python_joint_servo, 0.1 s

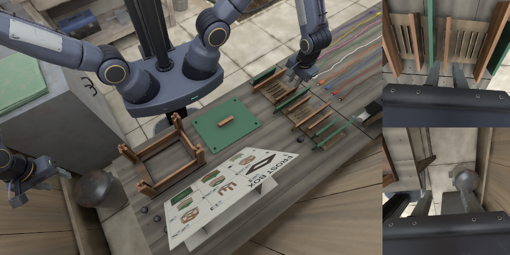R joints 80 22 48 100 -39 59 -26, 340 -499 201, 0 0 -100, 17 -99 0, 56. L joints 81 27 45 114 -63 46 -76, 295 490 120, -3 14 -99, -99 -16 1, 23. Torso joints 581. Base. Camera 646 -93 777, -46 11 -88, 39 92 -9
right.servo_j([1.388, 0.377, 0.843, 1.745, -0.673, 1.028, -0.456])
right.gripper.move(0.056)
left.servo_j([1.419, 0.465, 0.787, 1.998, -1.101, 0.801, -1.332])
left.gripper.move(0.023)
torso.move(0.581)
base.move(0.000, 0.000, 0.000)

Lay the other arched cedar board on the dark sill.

left.servo_j([1.406, 0.484, 0.771, 1.995, -1.123, 0.794, -1.313])
